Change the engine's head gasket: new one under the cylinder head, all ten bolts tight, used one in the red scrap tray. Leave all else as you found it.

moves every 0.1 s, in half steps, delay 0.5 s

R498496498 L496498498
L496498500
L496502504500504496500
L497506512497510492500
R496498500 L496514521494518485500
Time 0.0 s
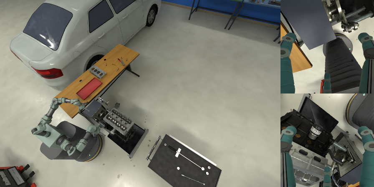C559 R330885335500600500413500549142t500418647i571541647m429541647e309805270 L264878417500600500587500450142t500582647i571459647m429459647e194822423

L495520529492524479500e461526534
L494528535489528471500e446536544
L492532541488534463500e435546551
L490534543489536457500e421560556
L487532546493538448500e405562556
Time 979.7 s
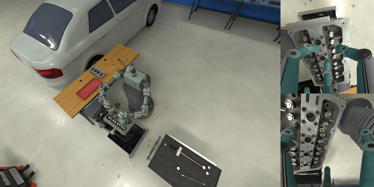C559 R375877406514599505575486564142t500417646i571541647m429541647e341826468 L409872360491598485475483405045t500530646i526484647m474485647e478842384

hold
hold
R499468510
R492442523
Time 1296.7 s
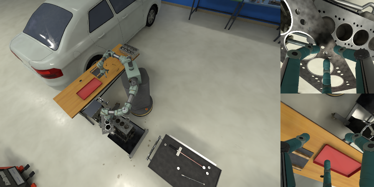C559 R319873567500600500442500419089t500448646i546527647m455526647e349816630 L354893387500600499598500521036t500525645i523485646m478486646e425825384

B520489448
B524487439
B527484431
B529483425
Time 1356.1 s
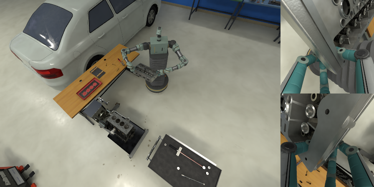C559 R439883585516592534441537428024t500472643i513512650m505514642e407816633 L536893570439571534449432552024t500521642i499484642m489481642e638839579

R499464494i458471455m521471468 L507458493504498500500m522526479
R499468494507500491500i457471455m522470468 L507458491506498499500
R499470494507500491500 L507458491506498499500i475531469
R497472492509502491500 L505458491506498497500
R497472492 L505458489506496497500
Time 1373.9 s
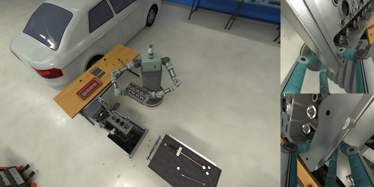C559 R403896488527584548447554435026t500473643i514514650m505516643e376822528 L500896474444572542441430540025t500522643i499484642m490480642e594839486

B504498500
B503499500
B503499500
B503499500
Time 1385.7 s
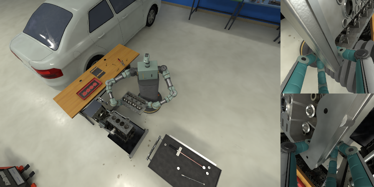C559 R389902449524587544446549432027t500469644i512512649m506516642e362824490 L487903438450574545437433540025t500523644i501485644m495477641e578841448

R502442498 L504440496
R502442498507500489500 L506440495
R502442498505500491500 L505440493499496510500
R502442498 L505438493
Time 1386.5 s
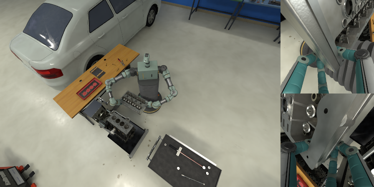C559 R389897449524587544446549432028t500469644i512512649m506516642e361822491 L487899438449574544438433541025t500523644i501485644m495477641e579839447

R502442498505500489500 L506438495499496510500
R502442498 L506438495
R502444498 L506440495
R502442498 L506438495499496512500
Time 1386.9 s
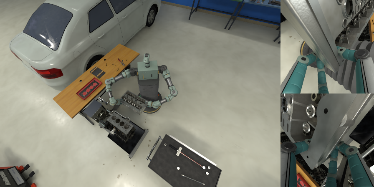C559 R389895449523587543445548432028t500469644i512512649m506516642e361821492 L487897437449574544438433541025t500523644i501485644m495477641e579837447

R502442498 L507438493
R502442500505498491500 L507438493
R502442500 L507438493499496510500
R502442500 L508438495
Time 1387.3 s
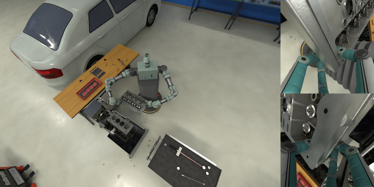C559 R388892449523588543445548431028t500469644i512512649m506516642e361820492 L487895437449574543438433542025t500523644i501485644m495477641e579836447

R500444500 L508440495499496510500
R500446500 L508442495
hold
R502456500
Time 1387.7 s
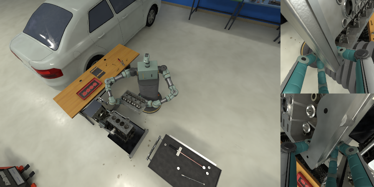C559 R388890448522588542445547431028t500469644i512512649m506516642e360819493 L487892437448574543439433542025t500523644i501485644m495477641e580834447

hold
hold
B503498500
L508452497 B512490500
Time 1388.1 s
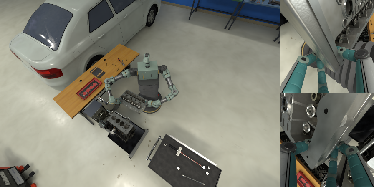C559 R388887448522588542445546431028t500468644i512512649m506516642e360818493 L486890437448574543439433542025t500523644i501485644m495477641e580833447

B525481499
B535472498
B540469498
B538469499
B531476499
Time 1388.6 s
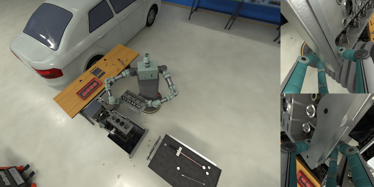C559 R388887448521588542445546431028t500468644i512512649m506516642e360818493 L486890436448574543439433542025t500523644i501485644m495477641e580833447

B517486499
hold
B500500501
B499500501
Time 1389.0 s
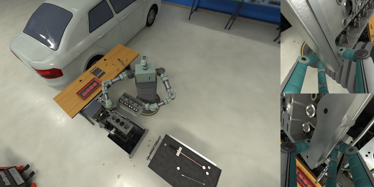C559 R374888431522588543445547431028t500468644i512512649m506516642e348819476 L473891419449574543439433542025t500523644i501485644m495477641e566834430

B501499501
B503497500
B506496499
Rt500523490i457471456 B507495499
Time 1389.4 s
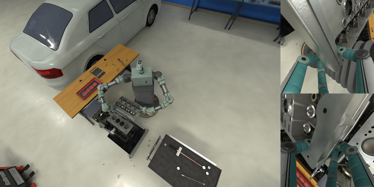C559 R369889425524588541443547433030t500468644i513513650m507517642e343818474 L468891414449574543439433542026t500524644i501485644m495478641e565833426

B507495499
R509450505503500490500 B507494500
R513446513 B507495500
B507495500
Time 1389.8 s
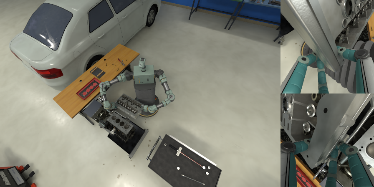C559 R372887428522588542444547431029t500467645i513512649m506516642e344818471 L470890416448574542439433543026t500524644i501485644m495477641e563834425

R504464504498500500500 L513474505498500500500 B500500500
L506478497500500500500
hold
R502456504503500494500
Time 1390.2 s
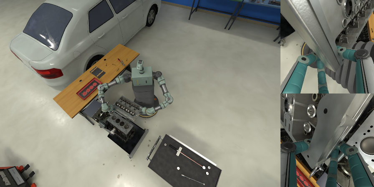C559 R368887424523588542444547431030t500468644i512513649m506517642e341818470 L467890412448574543439433543026t500524644i501485644m495477641e561833422

hold
hold
Ri457470456
Ri458470456m521467467 Li473531465m516529480
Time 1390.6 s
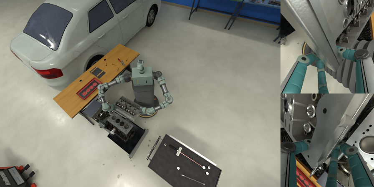C559 R369889424519590540443543430030t500468644i513513650m507518642e341818470 L467893413451576543438435545026t500524644i501485645m495477641e560833422

Ri458469456m520467468 Lm515529481
Ri459469456m519467468 Lm514529481
R504464504498500500500 L511472505498500500500i474532465
Ri460469456m518467467 Lm513528480
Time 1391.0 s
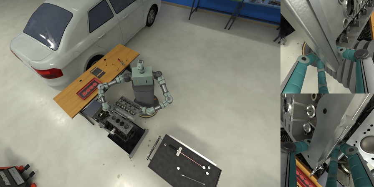C559 R369888425519589540443544431030t500468644i513513650m507517642e341818470 L467893413451576543439435545025t500524644i501485645m495477641e560834422

Lt500475486
Ri460469456m517468467 Lt500476486i475532465
R502452496m516468468 Lm512528481
Ri461470457 Lm511527481
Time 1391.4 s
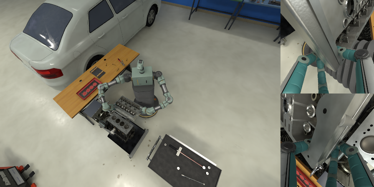C559 R369889425519590540443543431030t500468644i513513650m507517642e341819470 L467893413451576543439435545025t500524644i501485645m495478641e560834422

R502454498 Li476532466
Rm517468470 Li475532466m512528482
Ri460470457m518468470 Li474531466m513528482
R500456496503500494500i459470457 L508454495502496504500
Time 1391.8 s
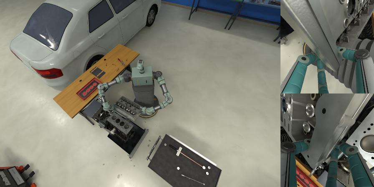C559 R369890425516591539442540430030t500467644i513512649m507517641e340819471 L467895414452577542438436546025t500523644i502486645m495478640e559835421

R499456494505500493500m519468471 L508454495503494506500m514528482
R499456492507500491500i458470457 L507452493i473531465
R497456490507502491500 L507452491503494506500
R497456490507502491500 L505450489503494506500m515529482
R495456490507502491500m520467470 L505450487503492508500i472531466
R495458490509502491500i457470456 L505448487503490508500i473531466m514529482
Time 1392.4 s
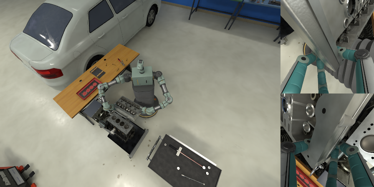C559 R369890425516591539442541430030t500467644i513512649m507517640e340819471 L467895414452577542438436546025t500523644i501485644m495477639e559835422

R495458488511502491500 L505448487501490510500i472531465m515529482
R495458488511502491500 L505448485501490510500
R495458488511500491500 L505448485501490510500
R495458490511502491500 L505446485501490510500
